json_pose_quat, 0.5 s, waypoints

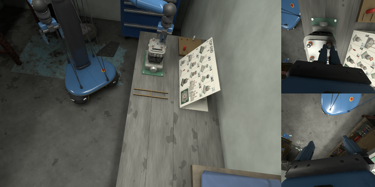R 218 -222 192, 10 0 -99, 0 100 0, 94. L 638 347 213, 0 0 -100, 79 62 0, 13. Base. Camera 1228 -394 1046, -36 37 -86, 62 78 8
{"right": {"position": [0.218, -0.222, 0.192], "rotation": [0.051, 0.000, 0.999, 0.000], "gripper": 0.094}, "left": {"position": [0.638, 0.347, 0.213], "rotation": [0.001, 0.438, 0.899, 0.000], "gripper": 0.013}, "base": [0.000, 0.000, 0.000]}

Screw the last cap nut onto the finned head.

{"left": {"position": [0.627, 0.346, 0.212], "rotation": [0.002, 0.848, 0.530, 0.000], "gripper": 0.000}}
